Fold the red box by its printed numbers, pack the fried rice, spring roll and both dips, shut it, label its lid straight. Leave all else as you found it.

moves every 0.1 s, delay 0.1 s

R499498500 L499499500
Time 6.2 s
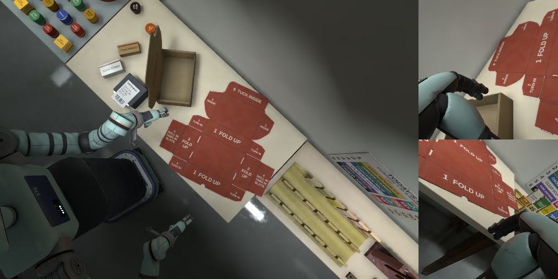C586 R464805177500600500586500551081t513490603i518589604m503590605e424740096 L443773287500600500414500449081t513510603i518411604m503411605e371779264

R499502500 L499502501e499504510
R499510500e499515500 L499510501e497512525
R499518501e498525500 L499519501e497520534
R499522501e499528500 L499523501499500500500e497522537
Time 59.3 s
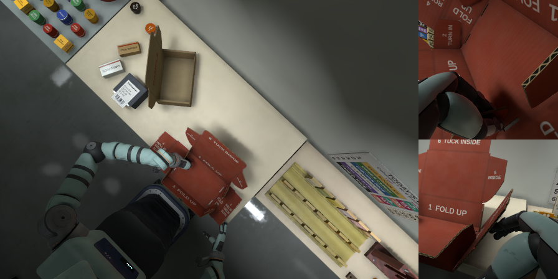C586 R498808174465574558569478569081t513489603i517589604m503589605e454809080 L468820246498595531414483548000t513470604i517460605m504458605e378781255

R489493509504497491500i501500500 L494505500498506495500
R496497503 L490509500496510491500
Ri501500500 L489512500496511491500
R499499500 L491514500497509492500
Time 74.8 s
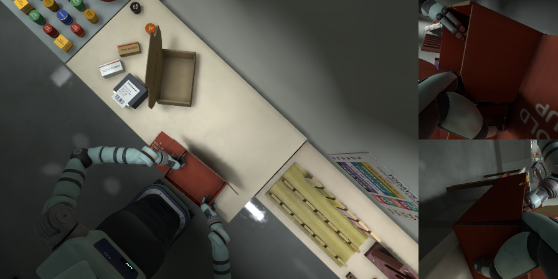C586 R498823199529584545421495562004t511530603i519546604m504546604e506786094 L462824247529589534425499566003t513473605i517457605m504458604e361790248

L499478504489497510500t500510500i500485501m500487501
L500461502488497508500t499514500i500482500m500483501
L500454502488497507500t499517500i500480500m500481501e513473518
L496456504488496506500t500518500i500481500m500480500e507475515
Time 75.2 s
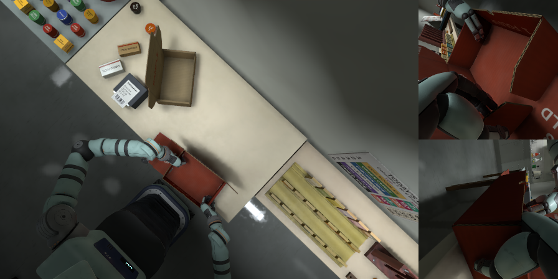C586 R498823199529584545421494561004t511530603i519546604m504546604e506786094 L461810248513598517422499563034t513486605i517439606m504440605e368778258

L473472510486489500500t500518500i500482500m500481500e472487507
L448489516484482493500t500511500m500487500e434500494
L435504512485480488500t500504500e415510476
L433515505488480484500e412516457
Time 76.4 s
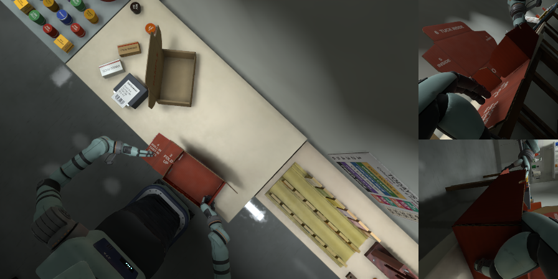C586 R498823199529584545421494561004t510530603i519546604m504547604e506786094 L422829253560580491421560511068t513501605i517421606m504420606e324799216

L518478497498500510500
L514458499496499518500
L517452494496498521500t501498500e498456561
L522453488497498520500t501497500e514461556
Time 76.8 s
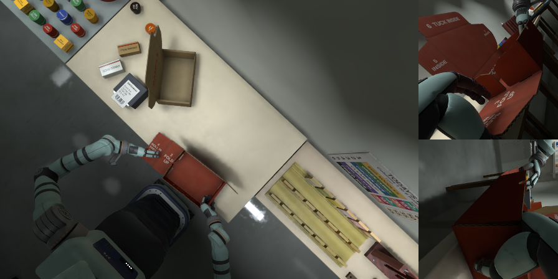C586 R498823199529584545421495561004t511530603i519545604m504546604e506786094 L429815252541591489409542508070t512503605i517421606m504420606e323786235

L527457483498497518500t501497500e528471548
L530462479499496515500t501497500e539480540
L534467475499496511500e547489532
L537473472499496508500t500498500e553497524
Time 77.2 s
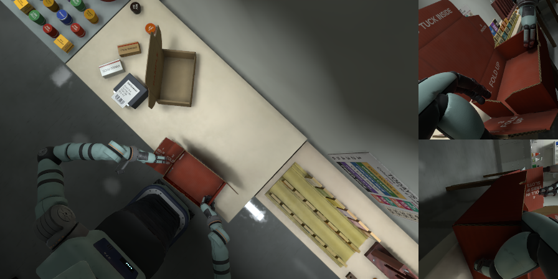C586 R498823199529584545421494562004t511530603i519545604m504546604e506786094 L442799243519598489402520503068t513501604i517421606m504420606e339777253

L539481469500495504500
L540489468500493499500
L537501471498489494500
L531512476497484491500
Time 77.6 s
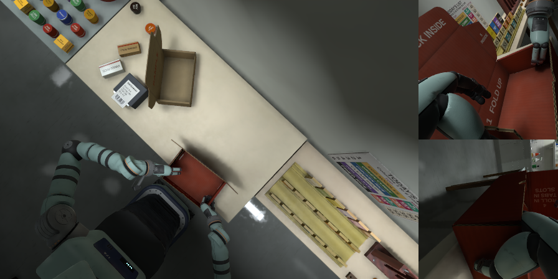C586 R498823199529584545421494561004t511530603i519545604m504546604e506786094 L458795230520597491402520492068t512501604i517421606m504420606e361783254

L519519487496478493500
L508522497494472496500e507540460
L501519504493469499500t504496501e506535460
L496515508492469502500e509527464
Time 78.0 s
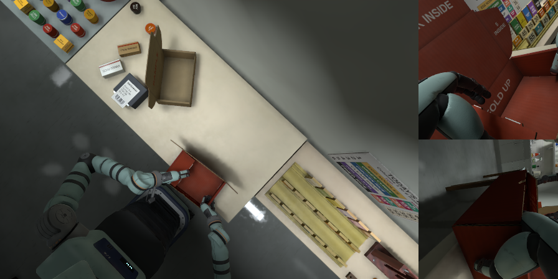C586 R498823199529584545421494561004t510530603i519545604m504546604e506786094 L464802227529595493412524460069t511502604i517421606m504420606e366795243

L493511510489470505500
L493508510487473508500
L497506508482488511500t502499500
L500505506477504512500
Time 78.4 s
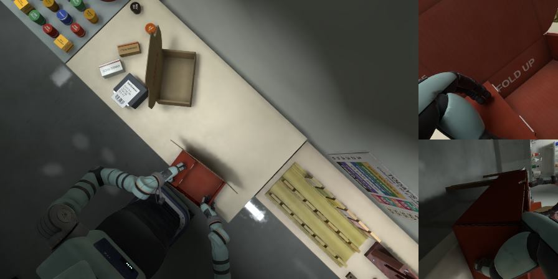C586 R498823199529584545421494561004t510530603i519546604m504547604e506786094 L462806231522596482433501426066t514499605i517421606m504420606e374805227

L498503506481516511500t500501500
L496501507487524508500t499502500
L495500509490526507500t498502500
L496499510493527507500
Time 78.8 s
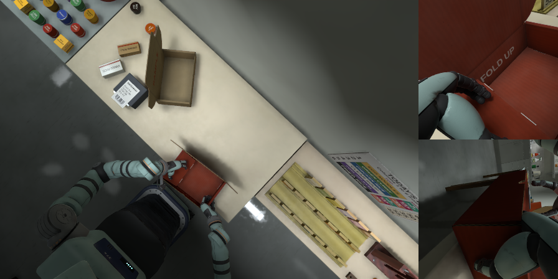C586 R498823199529584545421494561004t511530603i519546604m504547604e506786094 L460807233498591458415476453067t514500605i517421606m504420605e378799235

L498499509499527507500t499501500m499501500
L500500508504527506500e515484514
L501500507508527503500e515489507
L500501506511527500500e511493504
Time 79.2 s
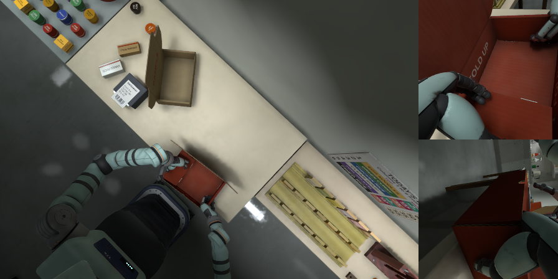C586 R498823199529584545421494561004t511530603i519546604m504547604e506786094 L460807237474591468405469490067t513501605i517421606m504422605e384793242

L499502505512526497500m499498500e506499499
L498502505512525493500e501505494
L498503504512523488500
L497505504511521485500m499498500
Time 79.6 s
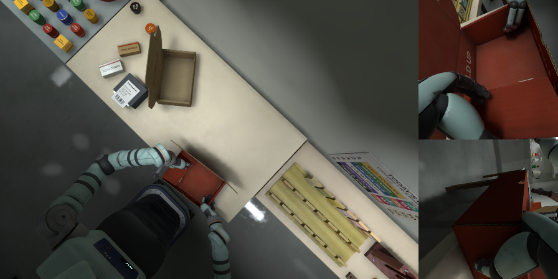C586 R498823199529584545421494561004t510530603i519546604m504547604e506786094 L459809240478597496405479522068t513501605i517421606m503421605e384794240

L497507505508520481500m499498500
L497508505504517480500
L498505503502510488500
L499502501501503496500m500499500
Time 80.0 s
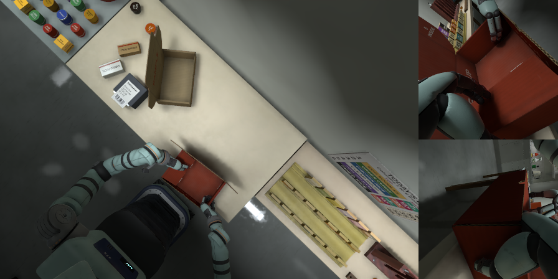C586 R498823199529584545421494561004t510530603i519546604m504547604e506786094 L459811242503600506410500544069t513501605i517421606m502420605e377801233

hold
hold
L501500500502501500500t500498500i500502500m501503501
L503500499504504500500t500492500i500508500m501509501
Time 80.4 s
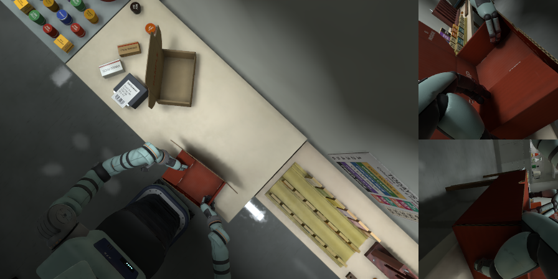C586 R498823199529584545421494561004t511530603i519546604m504547604e506786094 L459812242504600508410500545068t513501605i517421605m503420605e377801233

L503500500506507501500t500489500i500511500m501512500e506499501
L502501501506509502500t500489500i500511500m500512500
L501502502506509502500t500489500i500511500m500512500
L500503502506508502500t500490500i500511500m500512500
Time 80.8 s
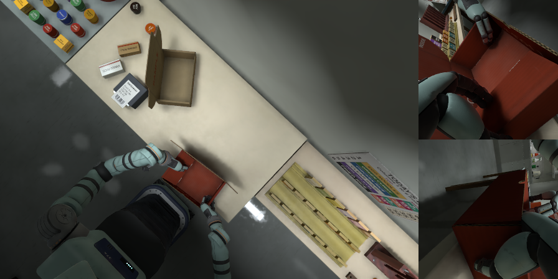C586 R498823199529584545421494561004t510530603i519546604m504547604e506786094 L461812242503599516417494555046t513489605i517431606m503431606e379800234

L500505501506506502500t500498500i500502500m500501500
L500507500505503502500t501486497i500509498m500503498
L499508500505500502500t502477494i500514497m500505498
L499510500505499502500t501482496i500510498m500504498
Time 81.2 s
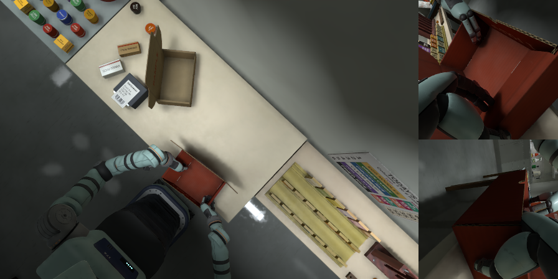C586 R498823199529584545421494561004t510530603i519546604m504547604e506786094 L461814243502597523420488559036t513484604i517436605m503436605e380800234

L501512499504499503500t502480495i500513497m500507499
L501513498502499504500t502480494i500511497m500507499
L501511498501499503500t502478494m500507499e503503493
L501509498501500502500t503477493i500505500m500505500
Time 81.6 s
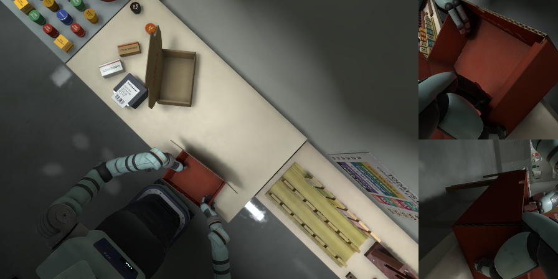C586 R498823199529584545421494561004t510530603i519546604m504547604e506786094 L460819243497596528420481557021t512479603i517448602m503445603e380801232

L501508499501500501500t503477493
L501506499t503483496i500502501m500500501
Lt502488498i500501500m500498501
Lt502492499i500499501m500497501
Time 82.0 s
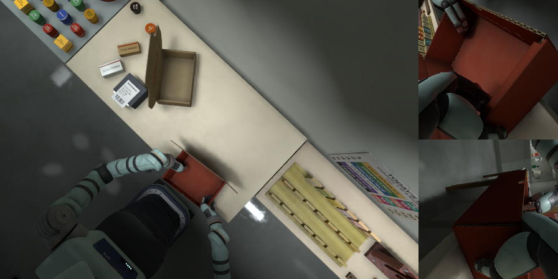C586 R498823199529584545421494561004t510530603i519546604m504547604e506786094 L460820243497596529420480556021t512480604i517447604m503446604e380801232

Lt502490498
L500503500499500500500t503479494i500508498m500502499
L499502500498500499500t504469488i500516494m500507497
L499502500498500498500t504469488
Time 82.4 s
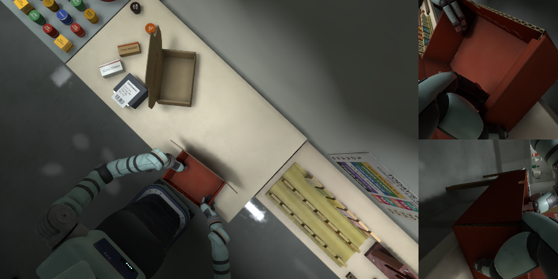C586 R498823199529584545421494561004t510530603i519546604m504547604e506786094 L460821243497596528420481557022t512479604i518445604m503445604e380801231

L499502500499500498500t504467486i499519492m501509497
L499502499499501498500t504467486i499519493
L499502499498501498500t504467486i499518493
L500501499497501497500
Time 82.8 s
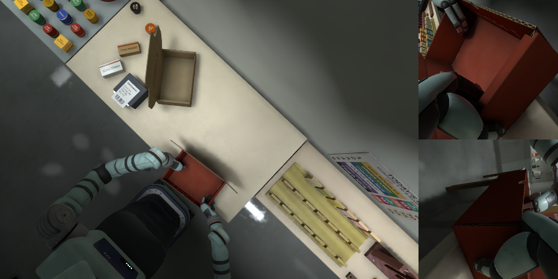C586 R498823199529584545421494561004t510530603i519546604m504547604e506786094 L459821244500596527420484558010t512474603i518452603m504451602e378802231

L500501499496501496500i499513494m500503499
L500501499495501495500
L500501499495501495500t506472487i500514494m500505500
L499501499496502495500
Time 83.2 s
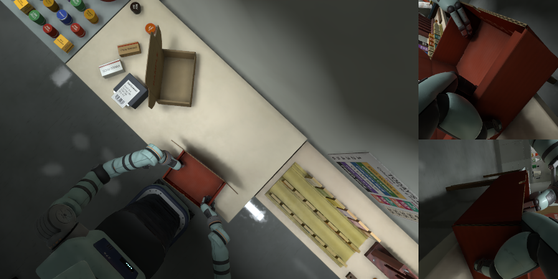C586 R498823199529584545421494561004t511530603i519545604m504546604e506786094 L459821245507597521420493560004t511470602i516454603m504452602e375803230

L499502500496502495500i500515493m500505499
L499502500496501495500i500516492
L498503500496501495500m500506497
L498503500497501497500
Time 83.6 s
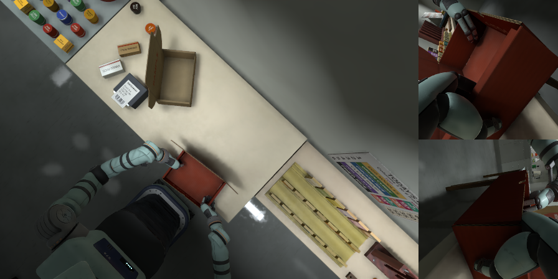C586 R498823198529584545421494561004t511530603i519545604m504546604e506786094 L458821245515598516421502561004t512469602i519453604m504452603e373804229

hold
hold
L499504498507500493500t506478490i499515493
L498505497514501486500t505483493i500511495m499504498e485516470
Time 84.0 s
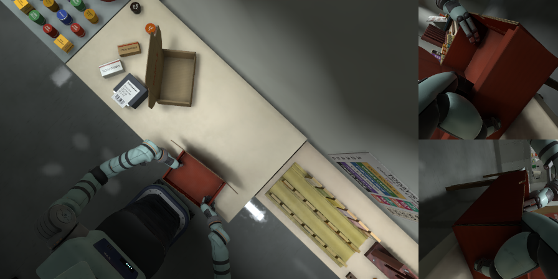C586 R498823199529584545421494561004t511530603i519545604m504546604e506786094 L458821245520596519422504562004t511468602i516453604m504452604e371805227

L497506497517501484500t505487495i501509496m499503498e482517464
L497506498517501485500t505489496i502507497m500502499e482514466
L498507499510500491500t505491497i500506497m500502499
L499507500503500497500t504493498m500501499
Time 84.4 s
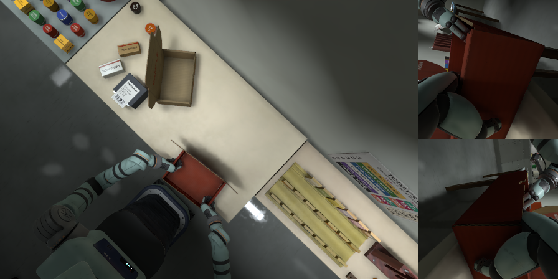C586 R498823198529584545421494561004t511530603i519545604m504546604e506786094 L458822244538584538423506564005t511469602i518452603m503451604e365811215

L499508500m500501500
L499509500500500500500t504494499i500505499
Lt502492498i500502500m501500500
Lt502490498i500503500m500501500
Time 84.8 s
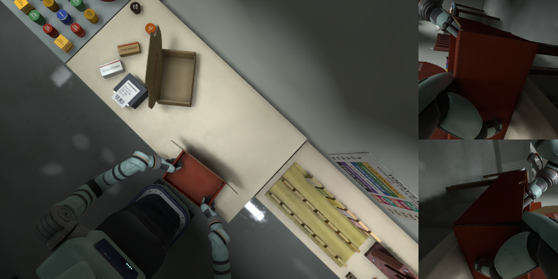C586 R498823198529584545421494561004t511530603i519545604m504546604e506786094 L458823244539584538423506564006t512470603i518452603m504451604e364811214

Li500504499m500502500
hold
Rt504518493i498492496m500495498 Lt502493498i500503499m500501500
R499501501501499499500t501506498i499497499m500498499 L500502501t501498499i500501499
R499497501501498499500t500499500i500501500m500501500 L500499501t500501500i500499500m500499500
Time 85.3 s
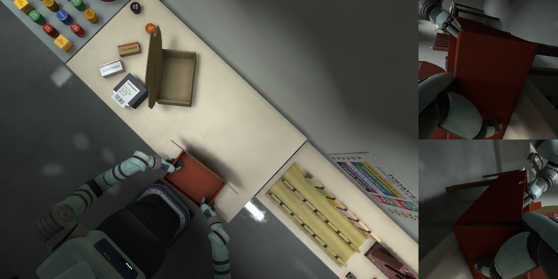C586 R498823198529584545421495561005t511529604i519546604m504547604e506786094 L458823244538585538423506564006t511470604i518452604m503451604e364811214

R499494501501498500500t500499500i501501500m500501500 L500496501t500501500i500499500m500498500
R500492502502498500500t500499500i501502500m500502500 L501493501t500502500i500498501m500497500
R507493511t500499500i501502500m500503500 L504494505t500502500i500497500m500497500
R516496521t500495499i500506500m500507500 L507496509t500506500i500494500m500494500
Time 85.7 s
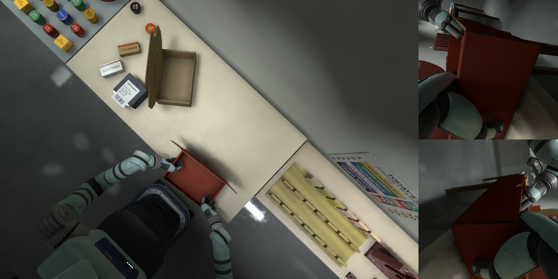C586 R499821201528584547419494559010t511526604i520548604m504549604e508785096 L459821246538584538423506564012t511473604i518450604m503448604e365810216

R519498526t501489500i499513501m500512501 L509498512t501514500i500487501m500488501
R520499527t501484500i499518501m499516501 L509499513t501518500i500482501m500484501
R519499526t501482501i499520501m499517501 L509499513t501520501i500480501m500482501e512496507
R518499524t501482500i499520500m499519500 L509499513500501500500t501519500i500480500m500481500e513496507
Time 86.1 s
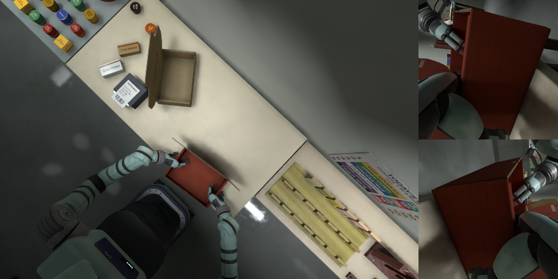C586 R509821213528584547419494558041t512512604i519565605m504565606e510783108 L463821251539584538424506564045t512490604i518432605m503433605e370809220

R514498513500506499500t501483500i499517500m500519500 L511499512500504500500t501515500i500485500m500484500
R510498503500511499500i499512500 L515498512500507500500
R512499506500509500500 L517498513501507499500
R516499514t500498500 L519499515501506499500
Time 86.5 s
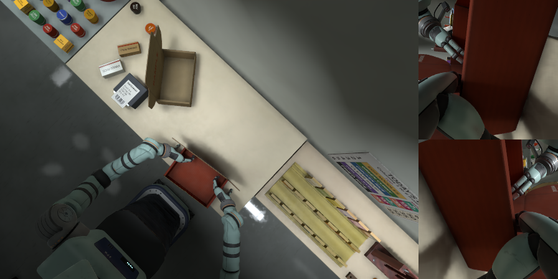C586 R515821217533584544426494567075t513496604i518583605m504583606e510783112 L470821257542584535429506571075t513504604i518417605m503417606e376805227

R519499519 L521499521500503500500
R519499520 L522499524
R515498517 L520499521
R509495510 L514496515
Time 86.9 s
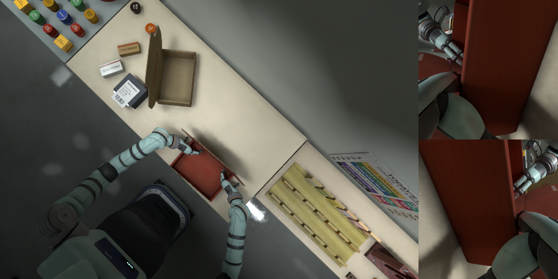C586 R523821226533584544426494567076t513495604i518584606m504584606e510781122 L480821266543584533431506573076t513505604i518417605m503417605e386799233

R497484497499500501500 L500484500499500501500e506495504
R486472485498500502500 L486471486498500503500e494500502
R479465479495500504500 L480464479496500505500
R478462478493500507500 L479463478493500507500
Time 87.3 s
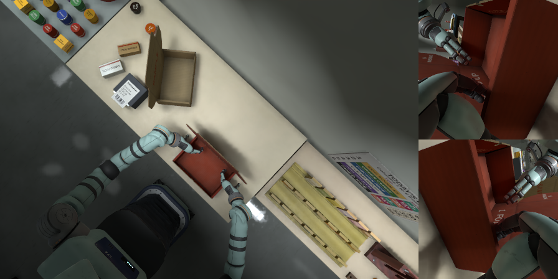C586 R519811221530586540426494567076t513495604i518584606m504584606e514776118 L477811263539587531431506572076t513505604i518417605m503417605e385797236

R479461479490500510500 L479461479489500510500
R481462481488500512500 L480462481487500511500
R488475488491500508500 L487476489492500508500
R495490495 L495491495
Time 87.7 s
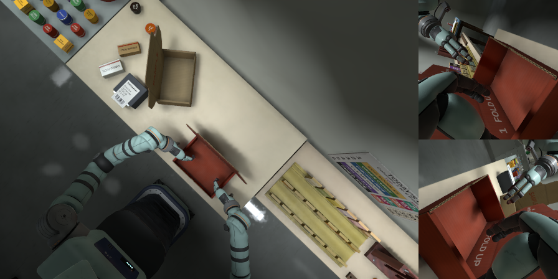C586 R512797214519594529427493569076t513495604i518584606m504584606e519767115 L469798256528594519430507571076t513505604i518417605m503417605e383792243

R498498498499499501500
L499498499499500500500
hold
R499498500
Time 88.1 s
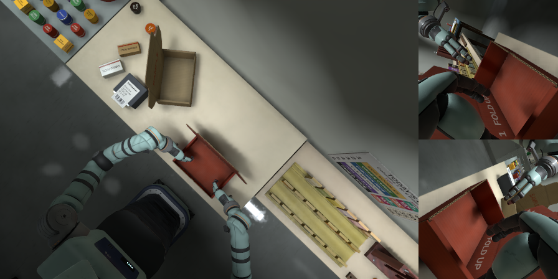C586 R511797213517595527427494568076t513495604i518584606m504584606e520765115 L468797255527595517430507571076t513505604i518417605m503417605e382790245

hold
R499498499
R498498498
hold
hold
